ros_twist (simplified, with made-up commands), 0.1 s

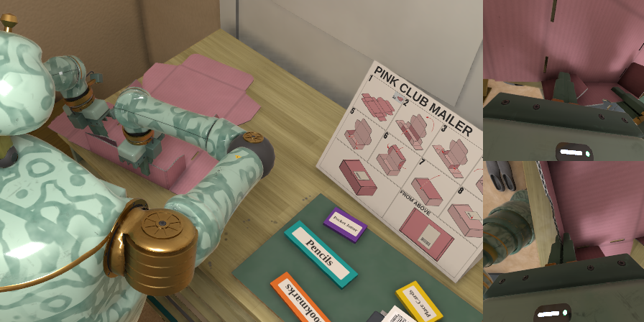R 392 26 48, 0 0 -100, 99 -11 0, 2. L 435 173 35, -3 -33 -94, -9 -94 33, 0. Base. Camera -289 -522 1118, 58 25 -78, 41 -91 0

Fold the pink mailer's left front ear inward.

right_twist: {linear: {x: 0.000, y: 0.000, z: 0.000}, angular: {x: 0.00, y: 0.00, z: 0.00}}
right_gripper: {position: 0.000}
left_twist: {linear: {x: -0.009, y: 0.000, z: 0.003}, angular: {x: 0.00, y: 0.00, z: 0.00}}
left_gripper: {position: 0.000}
cmd_vel: {linear: {x: 0.000, y: 0.000}, angular: {z: 0.00}}
